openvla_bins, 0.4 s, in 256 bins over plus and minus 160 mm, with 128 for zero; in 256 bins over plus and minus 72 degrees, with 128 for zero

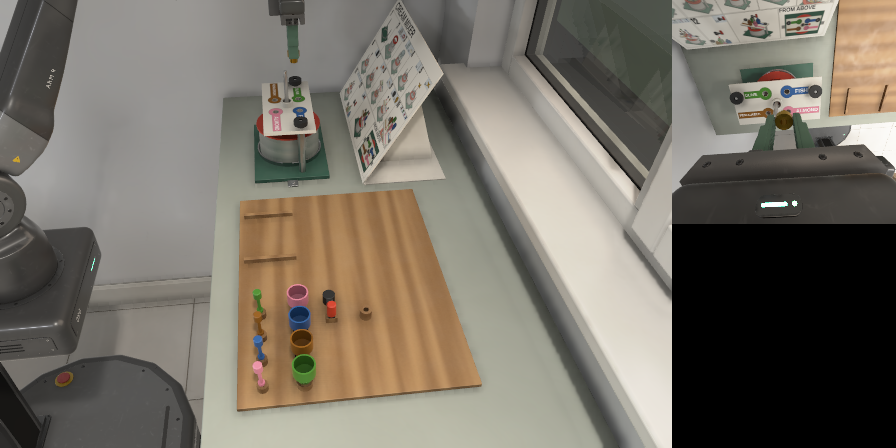R -90 -366 1179, 0 75 66, 12 65 -75, 25. Base. Camera 773, 0 -75 -66

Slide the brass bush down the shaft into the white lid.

128 123 139 128 128 128 0 128 128 128
